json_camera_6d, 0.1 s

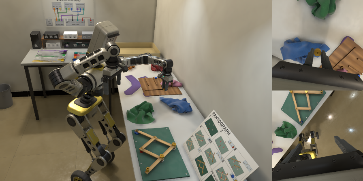R -122 -17 1155, -5 86 51, -45 44 -78, 110. L 224 -18 1721, -5 86 51, -51 -46 73, 23. Base. Camera 999, 5 -86 -51
{"right": {"position": [-0.122, -0.017, 1.155], "rotation": [0.894, 0.263, -0.362, -0.445, 0.437, -0.782], "gripper": 0.110}, "left": {"position": [0.224, -0.018, 1.721], "rotation": [-0.857, 0.226, -0.462, -0.512, -0.459, 0.726], "gripper": 0.023}, "base": [0.000, 0.000, 0.000]}

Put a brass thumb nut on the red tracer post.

{"right": {"position": [-0.122, -0.017, 1.155], "rotation": [0.894, 0.263, -0.363, -0.446, 0.437, -0.782], "gripper": 0.110}, "left": {"position": [0.224, -0.018, 1.721], "rotation": [-0.858, 0.224, -0.461, -0.511, -0.459, 0.727], "gripper": 0.000}, "base": [0.000, 0.000, -0.007]}
